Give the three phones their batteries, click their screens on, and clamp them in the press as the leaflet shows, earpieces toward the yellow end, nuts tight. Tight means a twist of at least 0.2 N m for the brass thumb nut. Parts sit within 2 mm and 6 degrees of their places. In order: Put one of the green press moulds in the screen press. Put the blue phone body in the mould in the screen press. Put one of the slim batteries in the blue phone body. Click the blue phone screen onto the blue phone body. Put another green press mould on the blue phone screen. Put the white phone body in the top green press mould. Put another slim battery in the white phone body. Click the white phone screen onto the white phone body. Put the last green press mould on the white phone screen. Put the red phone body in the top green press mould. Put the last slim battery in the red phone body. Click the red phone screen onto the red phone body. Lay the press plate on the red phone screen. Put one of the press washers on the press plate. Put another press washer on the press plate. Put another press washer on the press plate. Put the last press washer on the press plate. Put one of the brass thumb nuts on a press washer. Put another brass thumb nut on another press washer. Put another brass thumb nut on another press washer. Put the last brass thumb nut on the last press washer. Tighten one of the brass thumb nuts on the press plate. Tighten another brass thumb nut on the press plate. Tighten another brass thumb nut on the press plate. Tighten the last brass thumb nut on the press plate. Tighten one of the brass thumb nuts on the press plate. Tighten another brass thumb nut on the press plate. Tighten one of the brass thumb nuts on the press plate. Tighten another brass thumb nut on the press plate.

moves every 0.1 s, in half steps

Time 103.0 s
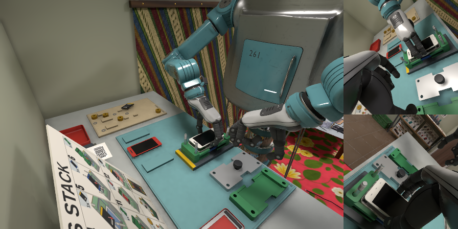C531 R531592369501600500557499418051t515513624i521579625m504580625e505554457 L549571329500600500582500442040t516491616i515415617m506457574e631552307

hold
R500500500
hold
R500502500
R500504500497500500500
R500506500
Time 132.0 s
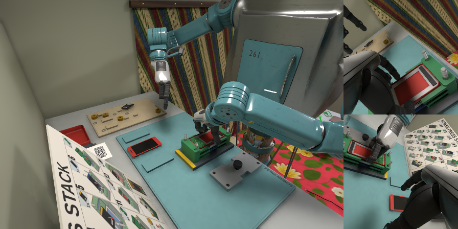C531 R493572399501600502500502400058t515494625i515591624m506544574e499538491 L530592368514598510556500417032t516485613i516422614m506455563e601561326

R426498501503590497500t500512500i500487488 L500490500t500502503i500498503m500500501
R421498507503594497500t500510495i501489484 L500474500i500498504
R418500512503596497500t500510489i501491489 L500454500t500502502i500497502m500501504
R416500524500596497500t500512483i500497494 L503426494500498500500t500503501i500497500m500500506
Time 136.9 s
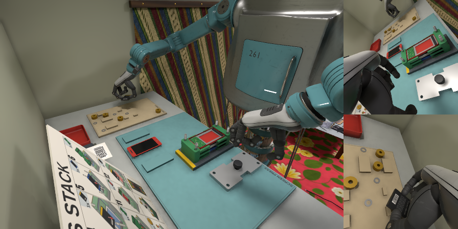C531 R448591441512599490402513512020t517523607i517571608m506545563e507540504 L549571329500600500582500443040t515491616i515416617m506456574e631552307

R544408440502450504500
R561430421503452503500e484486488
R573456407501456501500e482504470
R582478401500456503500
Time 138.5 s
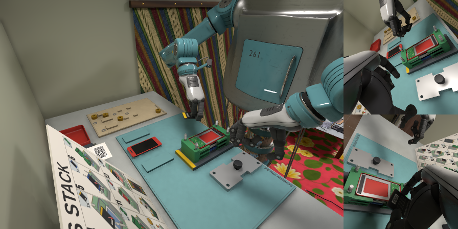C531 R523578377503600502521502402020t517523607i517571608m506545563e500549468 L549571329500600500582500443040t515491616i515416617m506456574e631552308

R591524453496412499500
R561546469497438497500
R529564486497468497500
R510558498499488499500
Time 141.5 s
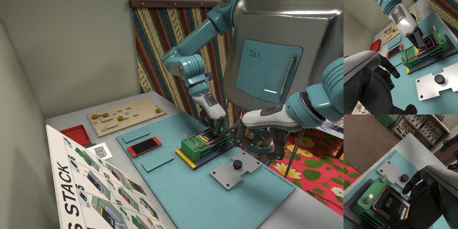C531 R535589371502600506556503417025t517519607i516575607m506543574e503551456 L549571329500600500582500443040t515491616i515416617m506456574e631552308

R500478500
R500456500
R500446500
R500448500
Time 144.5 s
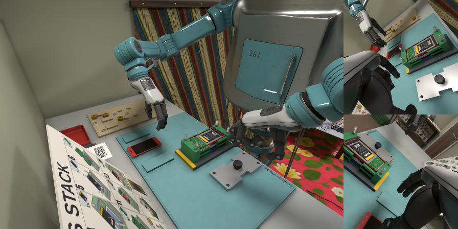C531 R485578371502600501557500418057t515511624i521583625m504584625e494538453 L549571329500600500582500443040t515491616i515416617m506456574e631552308

R445580501497500503500
R476586500
R493572499
R500544500
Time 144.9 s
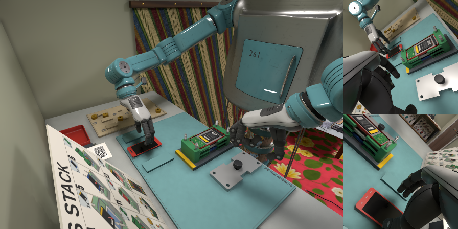C531 R477594371501600500557499418057t515511624i521583625m504584625e497541449 L549571329500600500582500443040t515491616i515416617m506456574e631552308

R501518501499500501500
hold
R500500500
hold
hold
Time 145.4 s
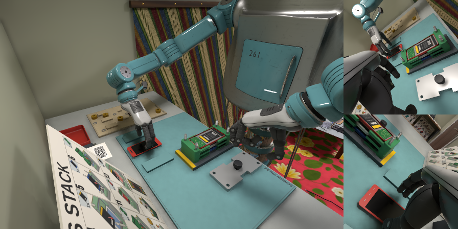C531 R478596371501600499557499418057t515511624i521583625m504584625e498542449 L549571329500600500582500443040t515491616i515416617m506456574e631552308

R500512500
R500526500
R500532500e503504494
R500526500
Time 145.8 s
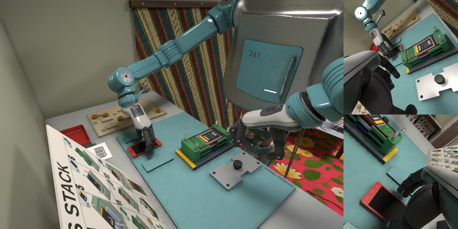C531 R478600371501600499557499418057t515511624i521583625m504584625e499543448 L549572329500600500582500443040t515491616i515416617m506456574e631552308

R500520500
R501514499
hold
R500502500
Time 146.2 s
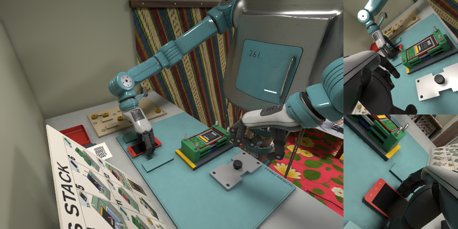C531 R478603371501600499557499418058t515511624i521583625m504584625e499544447 L549571329500600500582500443040t515491616i515416617m506456574e631552307

Rt500503500i500497500m500497500
Rt500505500i500495500m500495500
Rt500501500i500499500m500499500
Rt500506500i500498500m500499500
Rt500509500i500496500m500498500
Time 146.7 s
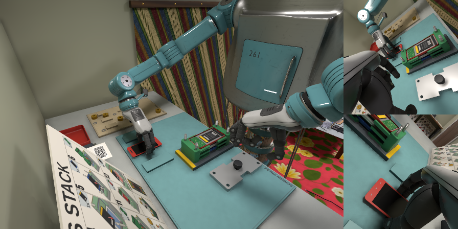C531 R478603371501600499557499418054t515512624i521580625m504581625e499544447 L549571329500600500582500443040t515491616i515416617m506456574e631552307

hold
Rt500509499i500496499m500497499
Rt500510499i500495499
hold
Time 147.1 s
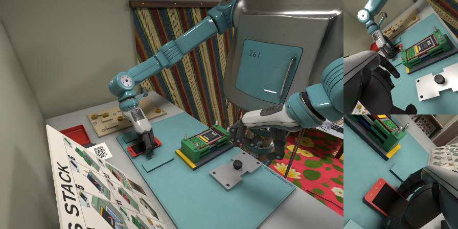C531 R477603372500600500557500418051t515513624i521579625m504580625e499544447 L549571329500600500582500443040t515491616i515416617m506456574e631552307

Ri500496500m500498500
hold
hold
R501484499
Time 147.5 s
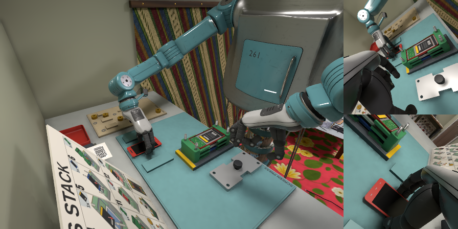C531 R478603372501600500557500418051t515514624i521579625m504580625e499544447 L549571329500600500582500443040t515491616i515416617m506456574e631552307

R501462499
R499428499
R504406498
R531402499
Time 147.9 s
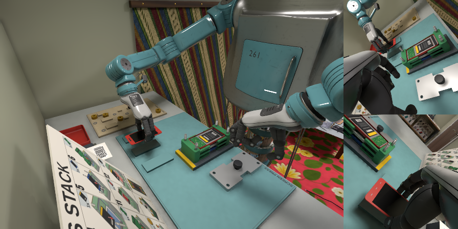C531 R479587371500600499557499418051t515514624i521580625m504580625e496540450 L549571329500600500582500443040t515491616i515416617m506456574e631552307

R562412497
R593446493
R614480490e505512524
R624498491501500499500
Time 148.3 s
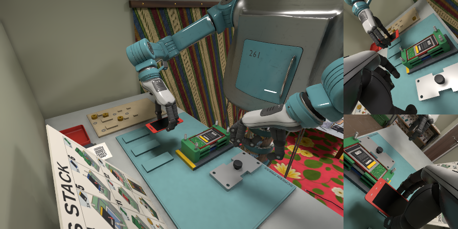C531 R499578370500600500557500418051t515514624i521580625m504580625e495540457 L549571329500600500582500443040t515491616i515416617m506456574e631552308

R627500491
R626502490
R620508490
R593526493
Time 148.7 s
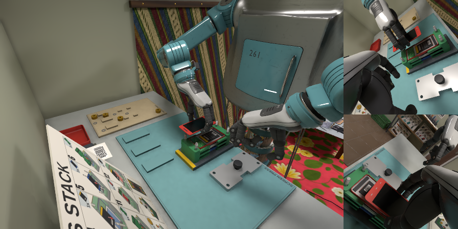C531 R525579368500600500557500418051t515514624i521580625m504580625e498545456 L549571329500600500582500443040t515491616i515416617m506456574e631552308

R562546497
R531546499
R510534498
R500520500t502509499i500495499
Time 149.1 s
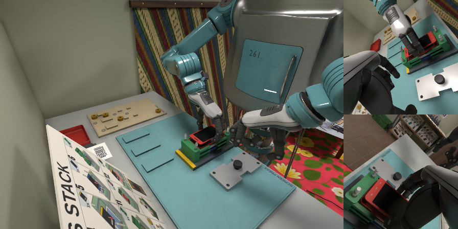C531 R531587368501600500557500418051t515514624i521580625m504580625e502550456 L549571329500600500582500443040t515491616i515416617m506456574e631552308

hold
hold
hold
R500502500499500501500
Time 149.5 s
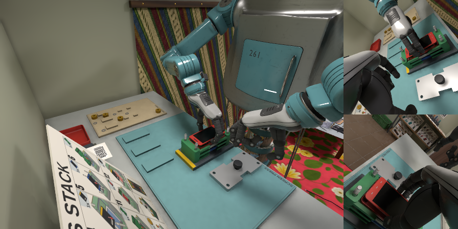C531 R531588368500600500557500418051t516514624i521580625m504580625e502551456 L549571329500600500582500443040t515491616i515416617m506456574e631552308

R500504500499500504500
R500506500499500504500
R500508500t500506500i500496500
Rt500502500i500499500m500499500
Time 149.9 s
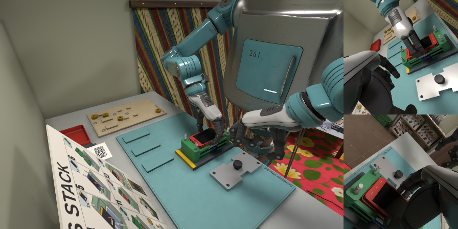C531 R531589368498600499557500418051t516514624i521580625m504580625e503551456 L549571329500600500582500443040t515491616i515416617m506456574e631552308

Rt500499500i500501500m500501500
Rt500499500i500501500m500502500
Rt500498500i500502500m500502500
Ri500502500m500502500
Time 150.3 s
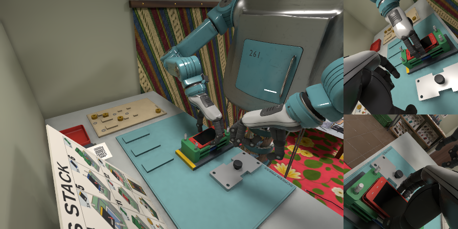C531 R531589368498600499557500418055t516512624i521582625m504582625e503551456 L549571329500600500582500443040t515491616i515416617m506456574e631552308

Rm500501500
R500496500t500499500
R500492500t499503500i500497500m500497500
R500490500t499504500i500497500m500499500
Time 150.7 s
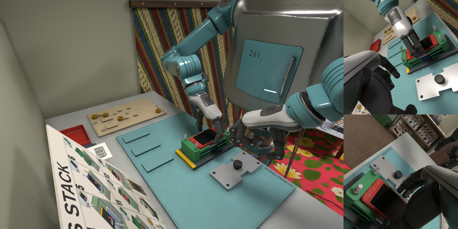C531 R531588368498600499557500418054t516512624i521581625m504582625e503551456 L549571329500600500582500443040t515491616i515416617m506456574e631552308

R500490500t499508499i500495500m500498499
Rt500501500i500499500m500499500
Rt500504500i500497500m500497500
Rt500501500
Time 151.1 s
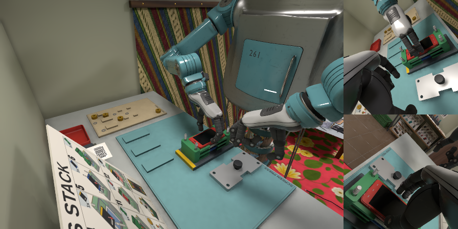C531 R531587368498600499557500418046t515517624i521578625m504579625e502550456 L549571329500600500582500443040t515491616i515416617m506456574e631552308

R500498500t500504500i500495500m500495500
Rt500504500i500496500m500495500
R500498500i500496500m500495500
Rt500503500i500496500m500495500
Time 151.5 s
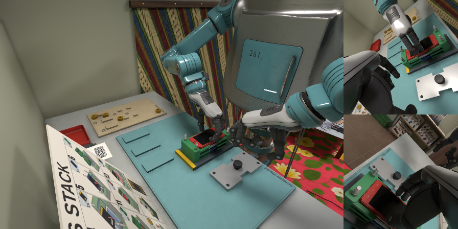C531 R531587368498600499557500418037t515521624i521573625m504574625e502550456 L549571329500600500582500443040t515491616i515416617m506456574e631552308

Rt500501500i500499500m500499500
Rt500505499i500497500m500499500
Rt500499500i500501500
Rt500503500i500498500m500498500
Rt500500501i500499500
Rt500502500m500499500
Rt500499500
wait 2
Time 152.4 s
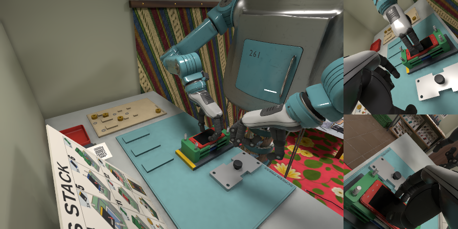C531 R531587368498600499557500418032t515523624i521570625m504571625e502550456 L549571329500600500582500443040t515491616i515416617m506456574e631552308

R500504500501500499500
R501506501503500497500
R501506501
hold
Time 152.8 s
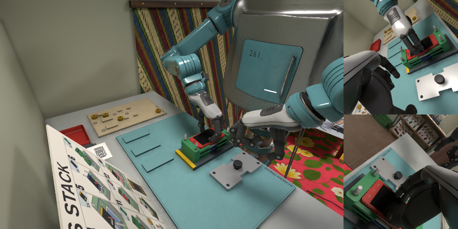C531 R531588368500600500557500418032t515523624i521570625m504571625e502550456 L549571329500600500582500443040t515491616i515416617m506456574e631552308

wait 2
R500502500
R500508500
R500514500
R499518501i500501501
R499520501501500499500
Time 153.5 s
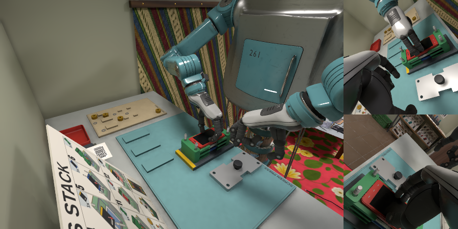C531 R531588368500600499557500418032t516522624i521569625m504570625e503551456 L549571329500600500582500443040t515491616i515416617m506456574e631552308

R499522501t499502500i500502501
hold
R500522503i500503500
Rt499503500
Ri500504501
hold
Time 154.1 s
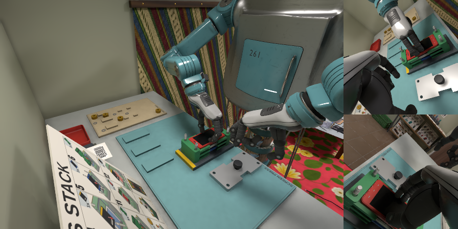C531 R531588368500600500557500418032t515522624i521569625m504571625e503551456 L549571329500600500582500443040t515491616i515416617m506456574e631552308

Rt500504500i500501500
Rt500507499i500497500m500498500
R499512501i500498500 L501500511500502500500t501494492i501505492
R500492503t500504500i500500501m500499500 L503500532t501489490i501511490
R496458504500502500500t500499500i500503500m500502500 L508510559500504500500t500497500i500502500
R491420510499504501500t500495500i500504500m500503500 L512524582500508500500t500494499i500505499m500500498
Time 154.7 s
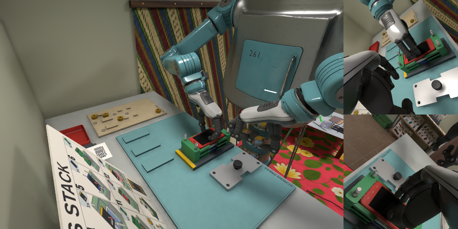C531 R531585369500600501557500418028t515526624i521569626m504570625e502550456 L549572336500600500581500442028t516483609i516423610m506456574e631554309

R473420530499510501500 L512552576500510500500t500499497i500501497m500500501
R445448555500518500500t500498500 L506586544500510500500t501499495i501501495m500500501
R424476574501524499500 L502596515500508500500i500500498m500500501
R420492582501526499500 L500580503t500498499i500502499
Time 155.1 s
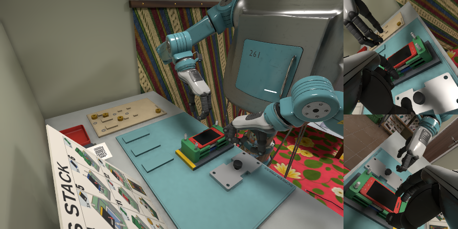C531 R520573379500600500546500411035t515522624i521572625m504572625e497543467 L551588347500600500577500436027t516482607i516424608m506456574e634560315

R420500582500524500500 L500550500t500494499i501507498m500500498
R422502577500524500500 L500522500t500499500i500502500m500501500
R432500568500520500500 Lt500498500i500502500m500500499
R450500552500516500500 Lt501501500i500498501m500500501
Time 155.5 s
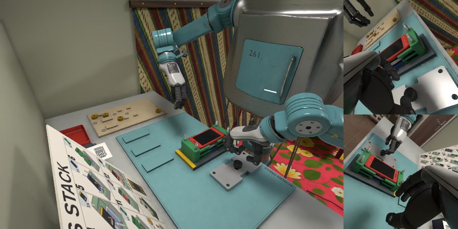C531 R504572395500600500530500405035t515521624i521572625m504572625e498538487 L551594347500600500577500436022t516479606i517428607m506457574e636561317

R469500531500510500500
R486502512 Lt500501500
hold
hold
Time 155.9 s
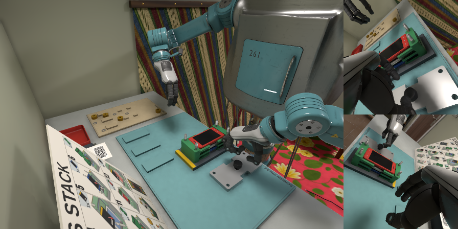C531 R500573399500600500526500403035t515521624i521572625m504572625e499536491 L551594347500600500577500436023t516479606i517427608m506456574e636561317

R500500500
L500506500
L500520500
L500528500
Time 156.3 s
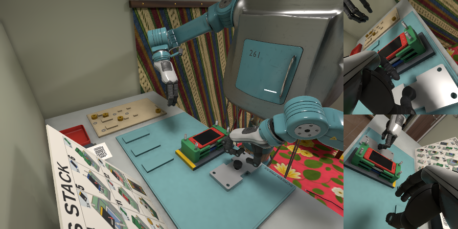C531 R500573399500600500526500404035t515521624i521572625m504572625e499536491 L551597347500600500577500436023t516479606i517427608m506456574e636561317

L500530500
L500524500
L500518500
L500510500
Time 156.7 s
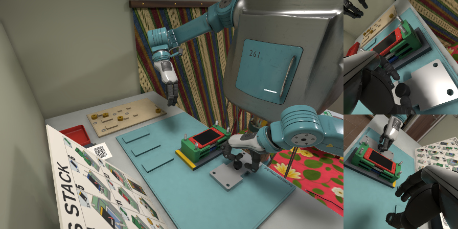C531 R500573399500600500526500403035t515521624i521572625m504572625e499536491 L551601347500600500577500436023t516479606i517427608m506456574e637562318

hold
hold
Lt500497500i500503500
Lt501495500i500505500
hold
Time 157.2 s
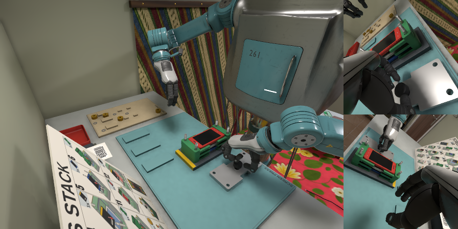C531 R500573399500600500526500404035t515521624i521572625m504572625e499536491 L551601347500600500577500436018t517476606i517431608m506456574e637562318

Li501505500
Lt500498500i500505500
Li501505500
Lt500498500i500505500
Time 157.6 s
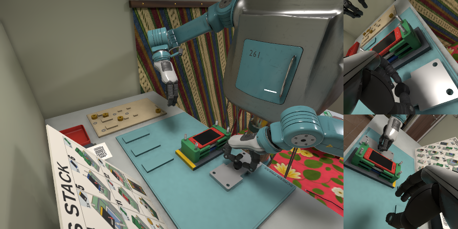C531 R500573399500600500526500404035t515521624i521572625m504572625e499536491 L551601347500600500577500436012t517473606i518436608m506456574e637562318

Lt501497500i501505500
Lt501496500i500500499
Lt500498499i500502499
Lt500495498i501506497m500500497
Lt501491496i502511495
Lt501490496m500500497
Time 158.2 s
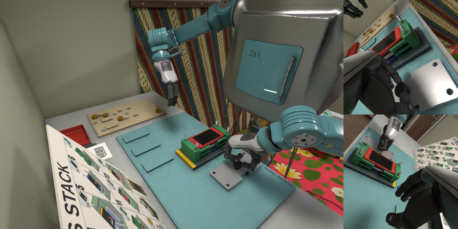C531 R500573399500600500526500404035t515521624i521572625m504572625e499536491 L551601346500600500577500436011t517472607i518437608m506456572e637562318

Lt501489495i502512494m500500497
Lm500500497
Lm500500497
Lm500500497
